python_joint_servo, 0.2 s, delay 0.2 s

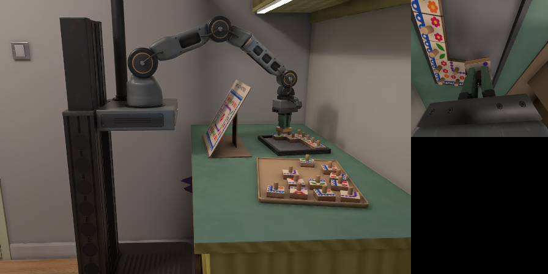R joints -4 61 69 0 50 69, 630 42 98, 0 0 -100, -90 -43 0, 11. Torso joints 587. Base. Camera 247 -1405 406, 4 97 -24, 100 -4 0
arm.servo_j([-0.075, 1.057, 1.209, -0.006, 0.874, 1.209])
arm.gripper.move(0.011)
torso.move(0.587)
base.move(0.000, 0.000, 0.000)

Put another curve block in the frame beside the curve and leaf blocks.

arm.servo_j([-0.137, 1.108, 1.138, -0.002, 0.895, 1.566])
arm.gripper.move(0.000)
